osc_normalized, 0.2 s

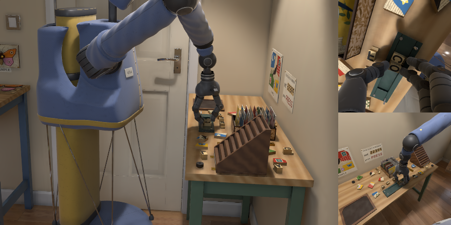R 539 -70 865, 5 7 -100, -84 -54 -9, 32, tips 0 -24 177, 15 38 178, -15 22 180. Base. Camera 824 -1874 1414, -24 93 -28, 97 26 3

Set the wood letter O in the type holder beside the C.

[0.000, -0.001, -0.011, -0.008, 0.060, 0.000, 0.78, 0.000, 0.000, 0.000, 0.000, 0.000, 0.000, 0.000, 0.000, 0.000, 0.000, 0.000, 0.000]
